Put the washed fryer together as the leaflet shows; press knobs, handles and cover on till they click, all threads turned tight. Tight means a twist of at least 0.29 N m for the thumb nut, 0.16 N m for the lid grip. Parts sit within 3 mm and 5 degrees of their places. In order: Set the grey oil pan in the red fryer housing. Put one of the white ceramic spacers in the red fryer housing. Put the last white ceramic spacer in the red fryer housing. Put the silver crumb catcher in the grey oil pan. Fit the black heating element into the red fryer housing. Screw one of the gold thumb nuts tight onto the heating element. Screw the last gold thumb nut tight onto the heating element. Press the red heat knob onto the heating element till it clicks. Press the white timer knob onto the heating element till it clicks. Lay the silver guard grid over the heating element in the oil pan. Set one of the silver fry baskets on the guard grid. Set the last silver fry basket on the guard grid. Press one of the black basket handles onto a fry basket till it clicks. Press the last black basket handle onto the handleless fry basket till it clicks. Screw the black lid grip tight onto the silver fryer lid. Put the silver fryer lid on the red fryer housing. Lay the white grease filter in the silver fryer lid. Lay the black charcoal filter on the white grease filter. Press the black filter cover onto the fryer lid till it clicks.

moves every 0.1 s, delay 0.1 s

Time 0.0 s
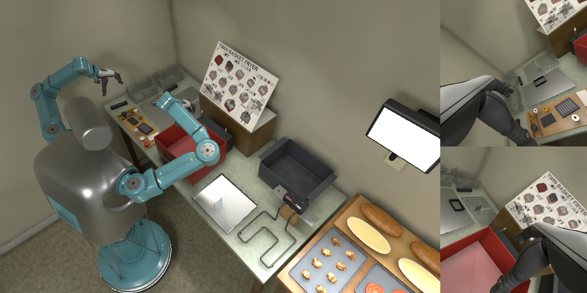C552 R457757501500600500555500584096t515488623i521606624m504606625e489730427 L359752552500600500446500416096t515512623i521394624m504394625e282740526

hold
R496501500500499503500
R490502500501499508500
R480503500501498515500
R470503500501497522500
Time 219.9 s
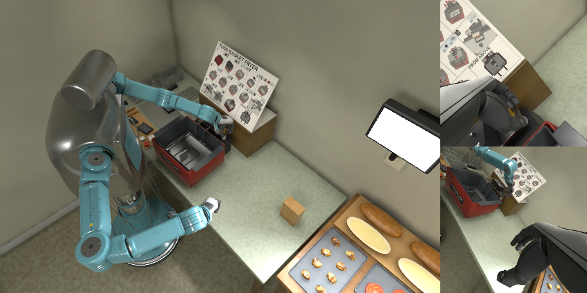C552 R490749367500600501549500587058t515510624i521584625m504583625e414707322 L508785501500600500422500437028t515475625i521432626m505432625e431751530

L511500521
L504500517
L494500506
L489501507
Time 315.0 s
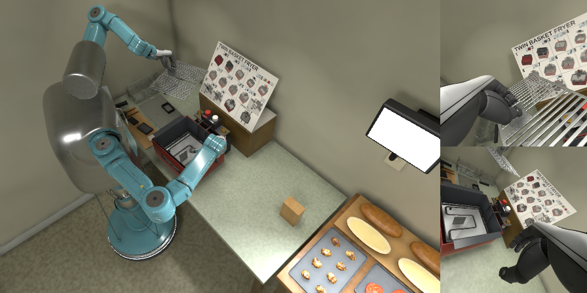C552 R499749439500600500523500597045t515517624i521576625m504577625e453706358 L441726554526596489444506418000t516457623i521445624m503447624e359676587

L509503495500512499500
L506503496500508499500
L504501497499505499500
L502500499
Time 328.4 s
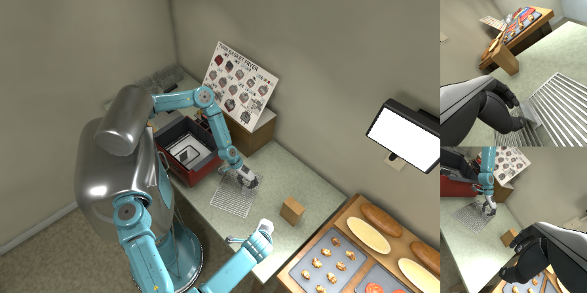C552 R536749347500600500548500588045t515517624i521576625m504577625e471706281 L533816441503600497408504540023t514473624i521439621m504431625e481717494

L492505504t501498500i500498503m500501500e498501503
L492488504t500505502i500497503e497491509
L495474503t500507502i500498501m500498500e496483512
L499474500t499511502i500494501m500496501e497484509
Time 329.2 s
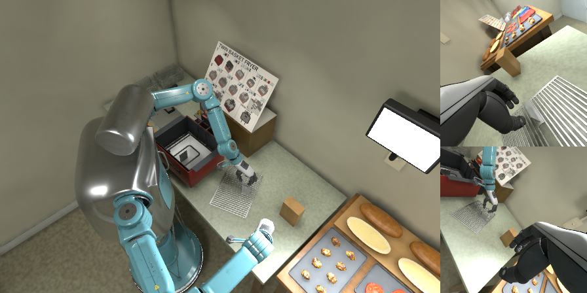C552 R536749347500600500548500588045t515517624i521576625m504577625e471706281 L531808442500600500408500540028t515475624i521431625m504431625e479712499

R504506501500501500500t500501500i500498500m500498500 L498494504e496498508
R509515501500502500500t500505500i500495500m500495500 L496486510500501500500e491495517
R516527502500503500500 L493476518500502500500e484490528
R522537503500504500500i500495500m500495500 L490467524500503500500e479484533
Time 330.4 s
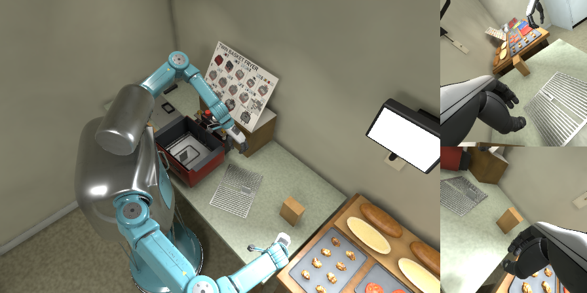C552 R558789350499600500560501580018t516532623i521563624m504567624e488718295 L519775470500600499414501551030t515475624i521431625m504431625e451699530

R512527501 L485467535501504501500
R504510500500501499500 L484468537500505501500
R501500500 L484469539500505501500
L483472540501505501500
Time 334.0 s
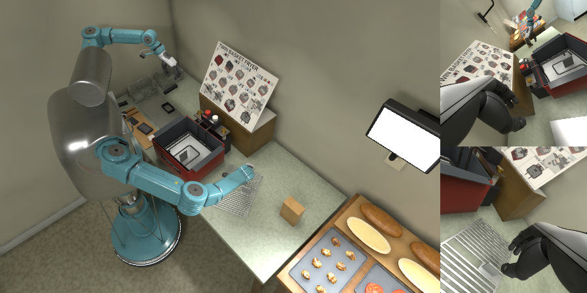C552 R532800441500600500539500592030t515524624i521569625m504569625e477724373 L435749573501600500408500539030t515475624i521431625m504431625e342700585

R500527498500501500500
R499522498
hold
hold
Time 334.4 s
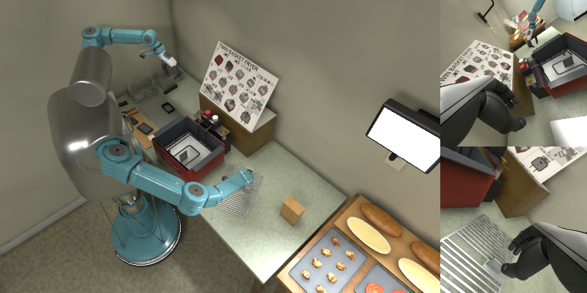C552 R532808440500600500540500592030t515524624i521569625m504569625e476728375 L435749573500600500408500539030t515475624i521431625m504431625e342700585

hold
R501505500
R501512500
R500521500
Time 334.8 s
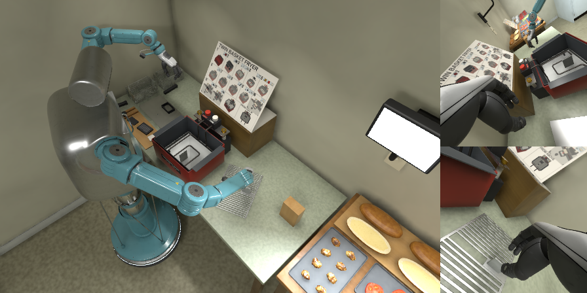C552 R532809440500600500540500592030t515524624i521569625m504569625e476729375 L435749573500600500408500539030t515475624i521431625m504431625e342700585

R500527500
R500526500
R500521500
R500512500
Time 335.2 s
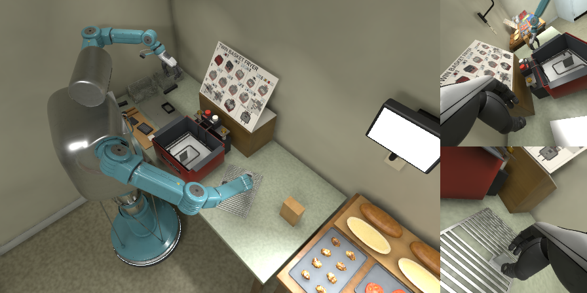C552 R532819440500600500540500592030t515524624i521569625m504569625e475736380 L435749573500600500408500539030t515475624i521431625m504431625e342700585

hold
hold
R500500500
Rt500504500i500499500m500498500
Rt500506500i500497500m500495500
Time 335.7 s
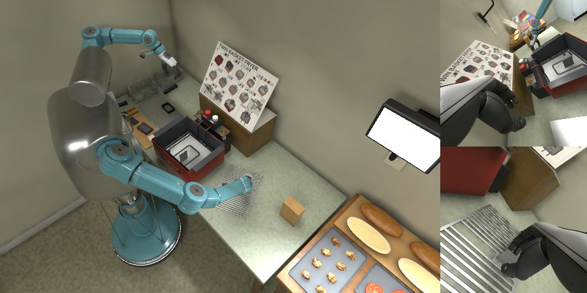C552 R532822440500600500540500592030t515524625i521569625m504569625e475738381 L435749573500600500408500539030t515475624i521431625m504431625e342700585

Rt500506500
Rt500505500i500497500m500495500
Rt500504500i500497500m500495500
Rt500505500i500497500m500495500
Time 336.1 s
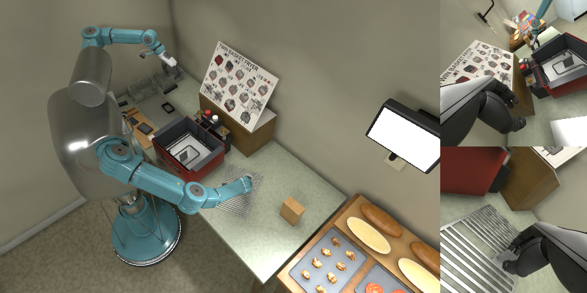C552 R532822440500600500540500592019t515531625i521566625m504564625e475738381 L435749573500600500408500539030t515475624i521431625m504431625e342700585

Rt500505500i500497500m500495500
Rt500505500i500497500m500495500
Rt500505500i500496501m500495500
Rt500505500m500495500
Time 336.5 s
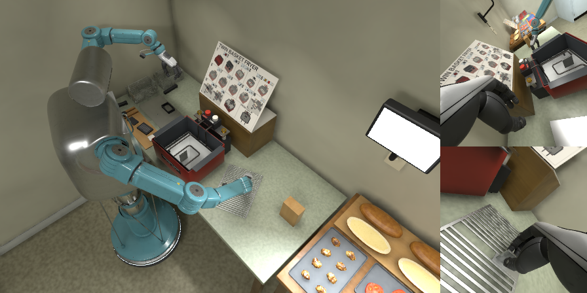C552 R532822440500600500540500592008t515536625i521562625m504557625e475738381 L435749573500600500408500539030t515475624i521431625m504431625e342700585

Rt500500499i500495500m500495500
R500500500i500493500m500498500
Ri500493499m500500499
Ri500494499
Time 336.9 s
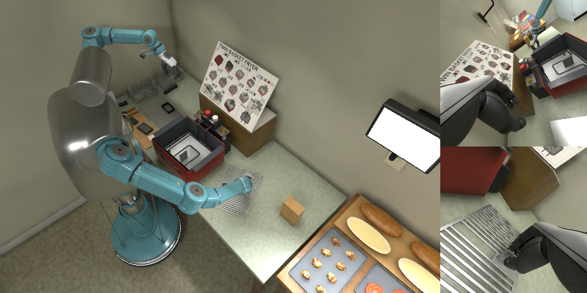C552 R532822440500600500540500592003t515537624i521556626m504554626e475738381 L435749573500600500408500539030t515475624i521431625m504431625e342700585

Rt501510497i499494497m500495498
Rt504529487i498483491m501488495
Rt507544473i498472483m501483491
Rt508546468i496471481m501483489
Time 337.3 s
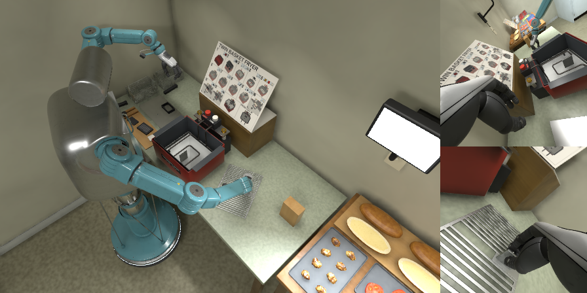C552 R532822440500600500540500592000t516538624i525551624m505552625e475738381 L435749573500600500408500539030t515475624i521431625m504431625e342700585

Rt507546468i493473482m500483490
R500497500i496471482
R500494500t508545469i497471481
R501486500
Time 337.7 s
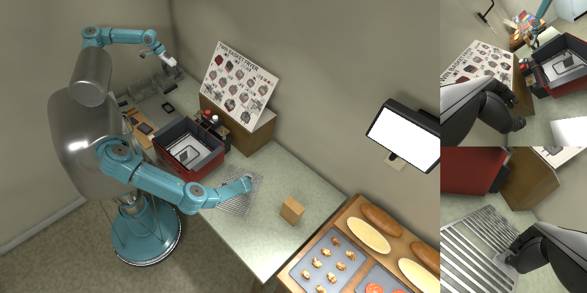C552 R532821440500600500540500592000t515540623i521552624m505552625e475738381 L435749573500600500408500539030t515475624i521431625m504431625e342700585

R501479500e504483492
R500473500
R500471500
R499480500
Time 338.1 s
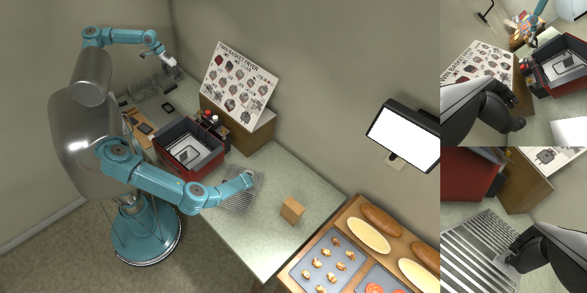C552 R532812440500600500540500592000t515540623i521552624m505552625e476732377 L435749573500600500408500539030t515475624i521431625m504431625e342700585

hold
R500499500
hold
Rm500482489
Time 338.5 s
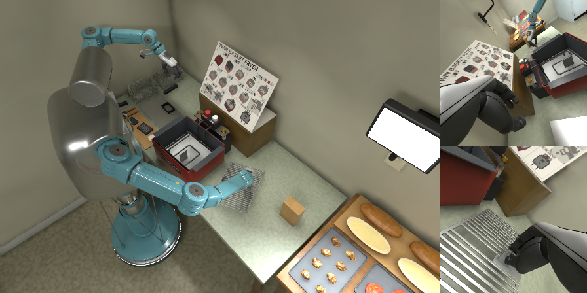C552 R532809440500600500540500592000t515540623i521552624m505552625e476729375 L435749573500600500408500539030t515475624i521431625m504431625e342700585

R500495500
R500490500
R500482500
R500475500
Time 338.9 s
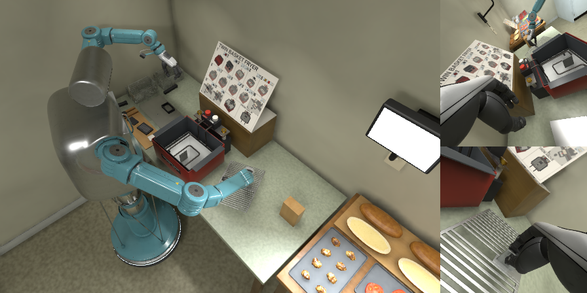C552 R532807440500600500540500592000t515540623i521552624m505552625e476728375 L435749573500600500408500539030t515475624i521431625m504431625e342700585

R500465500
R500456500e500476489
R500449500e499474488
R500446500e498476489
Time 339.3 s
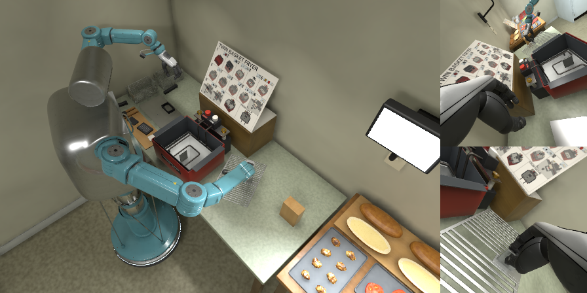C552 R532791440500600500540500592000t515540623i521552624m505552625e476721371 L435749573500600500408500539030t515475624i521431625m504431625e342700585

R495447504500497501500e498479492
R487450511501494501500
R474462522501488501500
R465474530501483501500
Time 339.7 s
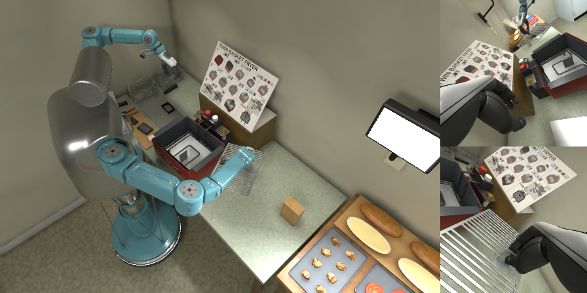C552 R528770443500600501534499594000t515540623i521552624m505552625e475712367 L435749573500600500408500539030t515475624i521431625m504431625e342700585

R461482535501480502500
R460484536502479502500m501481488e508495516
R459485536502479502500
R458486535501479502500
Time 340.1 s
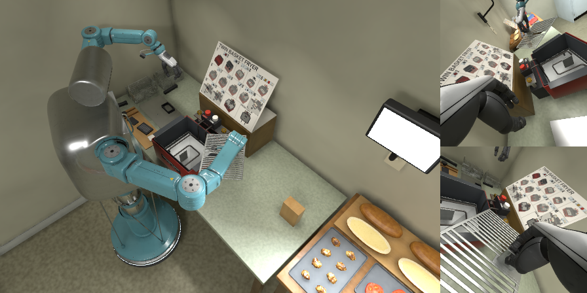C552 R512762458498600502506498600000t515540623i521552624m504552625e477709371 L435749573500600500408500539030t515475624i521431625m504431625e342700585

R459487536501479503500
R460489536501479503500
R460492536501479502500e510498534
R459496535500479502500e508499535
